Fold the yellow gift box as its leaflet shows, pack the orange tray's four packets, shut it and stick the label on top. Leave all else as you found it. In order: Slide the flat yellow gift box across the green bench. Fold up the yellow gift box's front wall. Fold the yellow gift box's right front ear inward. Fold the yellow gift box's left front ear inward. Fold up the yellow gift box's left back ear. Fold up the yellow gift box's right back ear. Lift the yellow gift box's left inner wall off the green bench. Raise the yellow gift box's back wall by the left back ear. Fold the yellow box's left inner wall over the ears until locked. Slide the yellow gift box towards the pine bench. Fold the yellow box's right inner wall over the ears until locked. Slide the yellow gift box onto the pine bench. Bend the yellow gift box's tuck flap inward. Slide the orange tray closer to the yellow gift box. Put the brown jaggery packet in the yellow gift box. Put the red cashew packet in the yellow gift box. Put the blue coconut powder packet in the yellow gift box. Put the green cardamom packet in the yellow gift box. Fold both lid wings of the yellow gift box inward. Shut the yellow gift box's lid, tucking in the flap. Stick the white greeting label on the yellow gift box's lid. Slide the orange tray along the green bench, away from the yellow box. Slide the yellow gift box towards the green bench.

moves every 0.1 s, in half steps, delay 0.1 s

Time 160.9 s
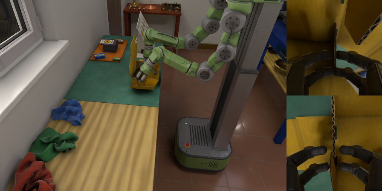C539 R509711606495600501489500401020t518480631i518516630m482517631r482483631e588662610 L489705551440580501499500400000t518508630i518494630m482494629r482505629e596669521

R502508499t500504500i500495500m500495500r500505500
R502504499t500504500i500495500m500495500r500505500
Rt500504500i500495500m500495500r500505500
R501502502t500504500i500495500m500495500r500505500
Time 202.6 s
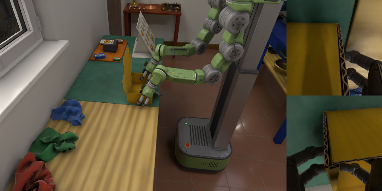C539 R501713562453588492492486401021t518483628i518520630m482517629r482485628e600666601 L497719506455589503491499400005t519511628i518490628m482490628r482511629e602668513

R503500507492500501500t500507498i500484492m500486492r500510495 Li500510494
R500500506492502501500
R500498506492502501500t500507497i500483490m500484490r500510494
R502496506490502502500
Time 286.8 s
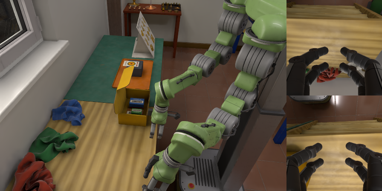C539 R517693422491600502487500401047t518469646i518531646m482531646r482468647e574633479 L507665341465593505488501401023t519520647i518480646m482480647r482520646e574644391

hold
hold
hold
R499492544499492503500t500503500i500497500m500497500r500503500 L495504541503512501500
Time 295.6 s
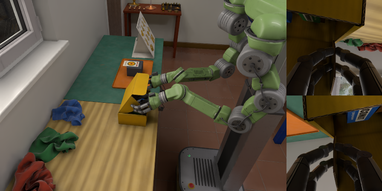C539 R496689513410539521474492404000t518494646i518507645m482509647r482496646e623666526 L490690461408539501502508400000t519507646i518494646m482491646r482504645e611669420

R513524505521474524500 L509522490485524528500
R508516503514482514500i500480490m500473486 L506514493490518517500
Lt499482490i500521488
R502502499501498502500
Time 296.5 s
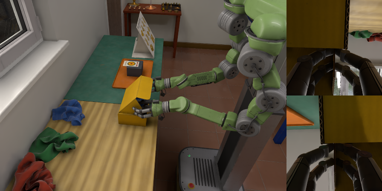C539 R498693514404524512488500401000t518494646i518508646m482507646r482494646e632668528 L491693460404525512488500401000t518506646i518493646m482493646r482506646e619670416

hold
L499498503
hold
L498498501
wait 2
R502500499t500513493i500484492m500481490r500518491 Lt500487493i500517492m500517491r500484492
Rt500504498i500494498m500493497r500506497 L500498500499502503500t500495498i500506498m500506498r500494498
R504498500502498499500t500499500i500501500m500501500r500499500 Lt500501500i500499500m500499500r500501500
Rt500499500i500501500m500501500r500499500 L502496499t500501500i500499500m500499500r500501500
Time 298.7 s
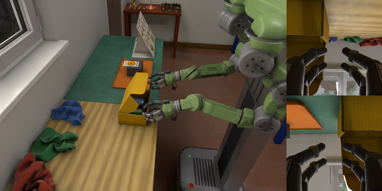C539 R515688521409539512487502401032t518476646i518524646m482524647r482476646e646659531 L506688447410542510488498401030t518523646i518478646m482477646r482523647e633660412

R488472548533508450500t500486500i500515500m500514500r500486500e431520481 L468470465446494459500e409516531
R476470540545506447500t500483500i500518500m500517500r500483500 L465470473442498459500
R477460523543492448500m500513500r500487500 L472480484448514457500
R486450502533474450500 L481494495460536456500
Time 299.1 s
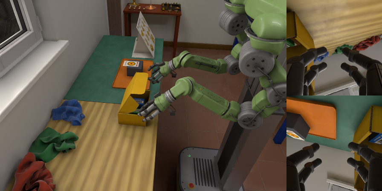C539 R513682531428564529490531406063t518460646i518539647m482538647r482461646e634659526 L500682440426566488484465408030t518523646i518477646m482477646r482523647e618661419

R493446488523460451500 L488502503470550454500
R494444481518452449500 L492504506474554452500
R493444479515448448500 L490506506474554452500
R493444477514448449500e396458489 L487508505474554452500e449486512
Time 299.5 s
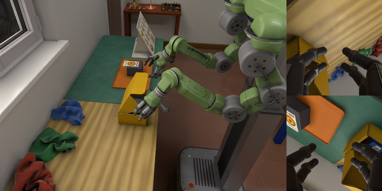C539 R511671528448582522533543416071t518456646i518544646m482543647r482457646e616654523 L498684440449586493440459431030t518523646i518477646m482477646r482523647e602658425

R493446477514448449500 L485508506473554451500
R491446478514448451500e396442489 L486506508473552451500e437476515
R496460484512462465500 L492502506482536466500
R500480494505484485500 L499500503491516484500
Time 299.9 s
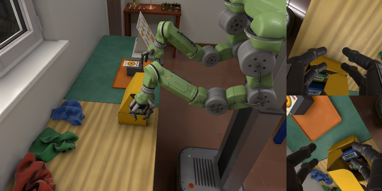C539 R510660523472595516574532441071t518456646i518544646m482544647r482456646e594643520 L496686442477597490409475468030t518523646i518477646m482477646r482523647e583651430

hold
L508498499
hold
Le497490499
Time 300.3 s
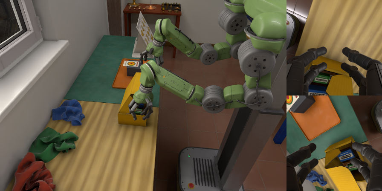C539 R510659523475596516577529444071t518456646i518544646m482544647r482456646e591640520 L496686442481598489407478472030t518523646i518477646m482477646r482523647e579649431

hold
R498502501
R501500502
hold
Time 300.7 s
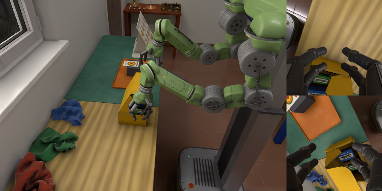C539 R510660523476596516577529444071t518456646i518544646m482544647r482456646e591640520 L496686442481598489407479472030t518523646i518477646m482477646r482523647e579649431

hold
hold
R473496470498482490500e454490493 L501502502506504498500
R443492441494462481500 L500506504511510495500
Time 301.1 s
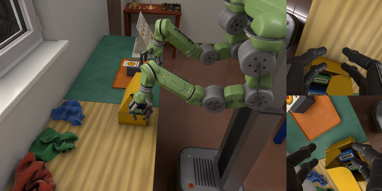C539 R510660522476596516578528445071t518456646i518544646m482544647r482456646e591640520 L496686442481598489406479472030t518523646i518477646m482477646r482523647e579649431

R431488431492454480500 L495508504511512495500
R432488429491454478500 L496508506511512495500
R433488428492456480500 L500508506513512495500
R442490427492460482500 L502506506513512495500
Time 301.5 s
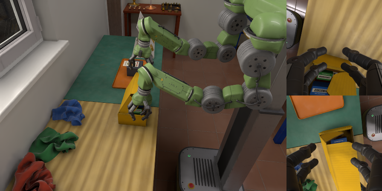C539 R495658507490599505596511473071t518456646i518544646m482544647r482456646e573630516 L495688444484599499404484478030t518523646i518477646m482477646r482523647e578649430

R462500418494474490500 L502506506514512497500
R480512411 L500506506512512497500
R493520414 L502508506511512495500
R495520426 L502508506513512495500
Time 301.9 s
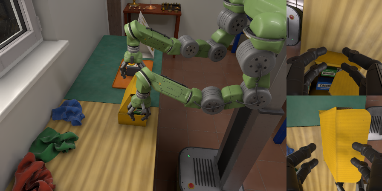C539 R487659489497600501599503488071t518456646i518544646m482544647r482456646e559623509 L495690445488599510402489486030t518523646i518477646m482477646r482523647e577649429

R496522454500500500500 L500508506513514495500
R498524479499500498500 L497506508511512495500
R508522492 L499508509511512495500
R516518498497500499500 L499508509511512495500
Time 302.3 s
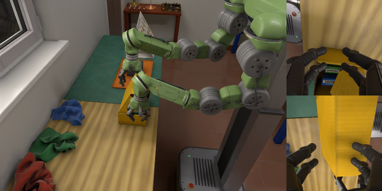C539 R486664480498600501599502488071t518456646i518544646m482544647r482456646e557625503 L495692447493598520400494495030t518523646i518477646m482477646r482523647e574648428

R522516500499500498500 L500508506514512497500
R522518502499500498500 L500506506514512497500
R522520500499500498500m500501500 L500508506511512495500
R519520499499500498500 L499508507511512495500
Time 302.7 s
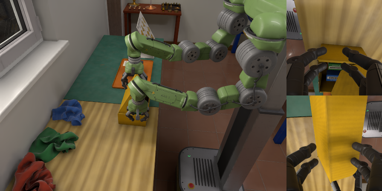C539 R490668480499600500599501487071t518456646i518544646m482543647r482456646e560628504 L494694448499596529400498504030t518523646i518477646m482477646r482523647e571648426

R517520499500500496500 L499506507514512497500
R515520500 L499508509512512497500
R515518500499500498500 L501512508
R517518499498500496500 L503514507502502499500
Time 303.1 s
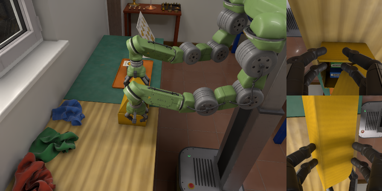C539 R493672479502600500599498487072t518456646i518544646m482544647r482456646e562631504 L494696450505593537401500512030t518523646i518477646m482477646r482523647e568648425

R513514501 L505518507
L503518507
R504506500m500499500r500501501 L501518508
Rr500502501 L501516508
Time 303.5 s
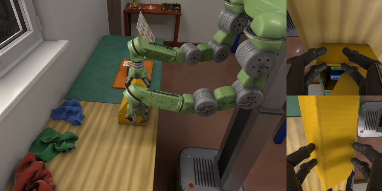C539 R495674479502600499599497487074t518455646i518545646m482545647r482455646e563632505 L494700451505593537401500513030t518523646i518477646m482476646r482522646e568649426

Rt500502501 L503516507
Lm500502501r500502501
Lr500502501
Ri500499500m500498500r500502500 Lr500503501
R501504502t501500500i500497500m500497500r500501500
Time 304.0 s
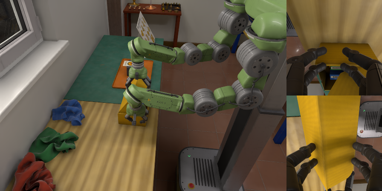C539 R495674479503600499599497487073t518456647i518545646m482545647r482455647e563632504 L494700451505592538401500513030t518523646i518477646m482475646r482521646e567649426

R505508502498500490500t500504500i500493500m500493500r500506500 Lm500503502
R507516501498500484500t500506499i500490499m500490499r500509499e483472501 Lr500504502e503508503
R503526501500500494500t500507499r500510499 Lm500503502
R501534502500500511500t500508499i500492499m500492499r500510499 Lm500503502r500504502
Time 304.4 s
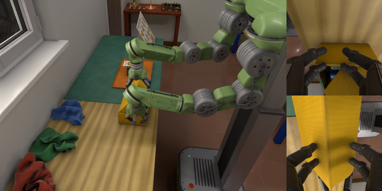C539 R496676479509600499599491487063t519460646i518539646m482539646r482460646e562629504 L494700451505592538401500513030t518523646i518477646m482476646r482522646e567649426

R502540504501500519500i500493500m500493500 L505516507
R500542504502500516500 Lm500504502r500505502
R493544505503500512500r500503501
R489542505501500508500t500499501i500496500m500496500r500501501 Lm500503501
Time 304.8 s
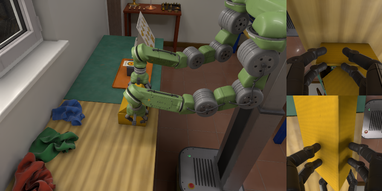C539 R495682479496600500599504487054t519466645i518536646m482536646r482466645e567638505 L494700451505592538401500513030t518523646i518477646m482477647r482523647e567649426

R493532505t500497501i500498500m500499500r500499501
Rt500496501i501500500r500498501 Lm500502501
Ri500501500m500501500r500497501
Rr500497501 Lr500504501
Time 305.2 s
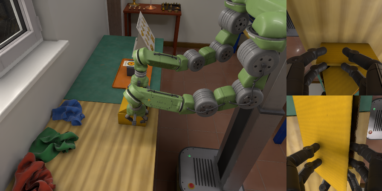C539 R494686479493600500599507487057t519463646i518537646m482537646r482464646e569642505 L494700451505592539401500513030t518523646i518477646m482477647r482523647e567649426

Rt500498500i500501500m500501500
Rr500498500
hold
Rr500498500 Lm500502500
